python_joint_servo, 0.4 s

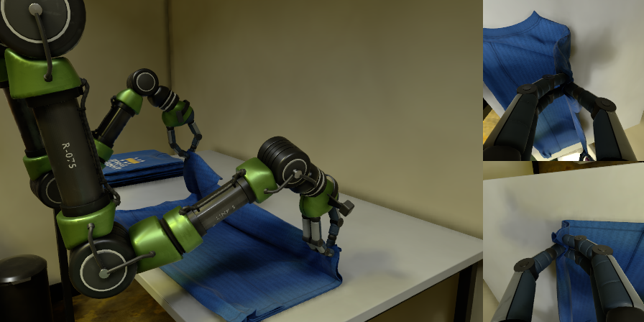R joints 14 2 116 17 -66 160, 567 -304 86, 26 0 -97, -96 -11 -25, 0, tips 0 -6 145, 12 6 147, -12 6 146. L joints 4 5 135 13 -89 165, 517 222 192, 23 0 -97, 93 -28 22, 0, tips 0 9 145, 12 -4 147, -12 -4 146. Torso joints 584. Base. Camera -39 -904 475, 53 81 -24, 83 -55 -1
right.servo_j([0.246, 0.040, 2.032, 0.293, -1.156, 2.791])
right.gripper.move(0.000)
right.move_thumb(0.000, -0.006, 0.145)
right.move_index(0.012, 0.006, 0.147)
right.move_middle(-0.012, 0.006, 0.146)
left.servo_j([0.067, 0.087, 2.358, 0.234, -1.547, 2.873])
left.gripper.move(0.000)
left.move_thumb(0.000, 0.009, 0.145)
left.move_index(0.012, -0.004, 0.147)
left.move_middle(-0.012, -0.004, 0.146)
torso.move(0.584)
base.move(0.000, 0.000, 0.000)

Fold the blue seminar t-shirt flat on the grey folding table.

right.servo_j([0.252, 0.020, 2.048, 0.303, -1.144, 2.784])
right.move_thumb(0.000, 0.021, 0.127)
right.move_index(0.012, -0.016, 0.134)
right.move_middle(-0.012, -0.016, 0.134)
left.servo_j([0.068, 0.044, 2.393, 0.234, -1.528, 2.866])
left.move_thumb(0.000, -0.018, 0.129)
left.move_index(0.012, 0.019, 0.134)
left.move_middle(-0.012, 0.016, 0.135)
